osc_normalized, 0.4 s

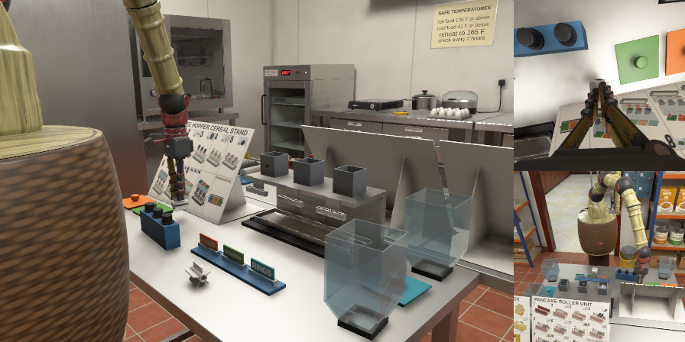R 637 230 78, 0 1 -100, 42 91 1, 2. Base. Camera -208 -598 435, 81 53 -24, 54 -84 -2

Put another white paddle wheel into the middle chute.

[0.048, -0.326, 0.405, 0.009, -0.028, 0.040, 1.00, 0.000, 0.000, 0.000]
